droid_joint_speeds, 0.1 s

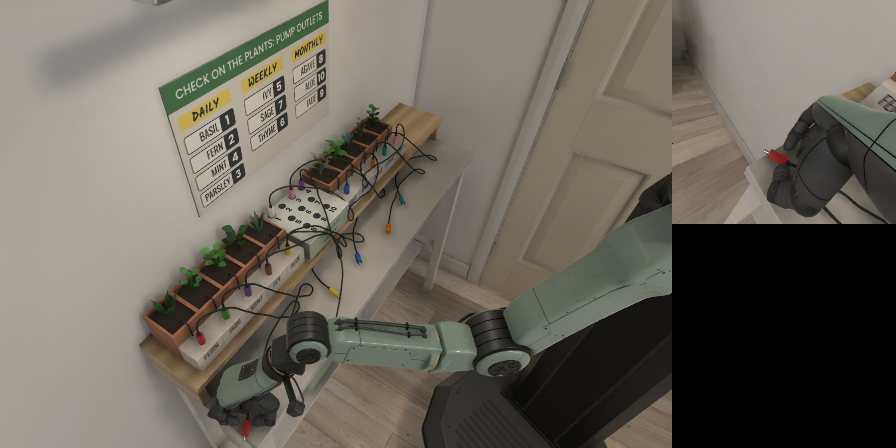R joints 31 27 78 7 -68 9, 701 -303 5, 12 17 -98, 81 -59 0, 12, tips 22 34 129, 23 79 131, 8 52 89, -14 48 80. Torso joints 580. Base. Camera 733 48 884, -39 -57 -72, -83 56 0

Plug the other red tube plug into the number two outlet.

[0.00, -0.01, -0.08, 0.00, 0.09, -0.01, 0.95, 0.000, 0.000, 0.000, 0.000, 0.000, 0.000, 0.000, 0.000, 0.000, 0.000, 0.000, 0.000, 0.000, 0.000, 0.000, 0.00]
